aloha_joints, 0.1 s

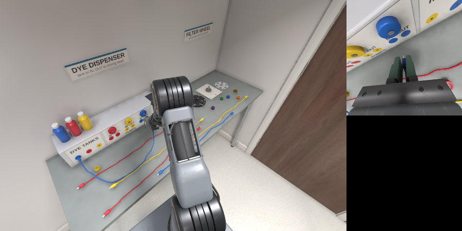R joints 21 41 109 121 17 56, 587 -149 78, 66 2 -75, -17 -97 -17, 12. Torso joints 515. Base. Camera 5 117 747, 57 -43 -70, -60 -80 0
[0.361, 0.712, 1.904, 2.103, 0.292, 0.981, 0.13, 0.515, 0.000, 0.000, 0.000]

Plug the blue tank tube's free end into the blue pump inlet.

[0.375, 0.765, 1.922, 2.307, 0.492, 0.624, 0.00, 0.515, 0.000, 0.000, 0.000]
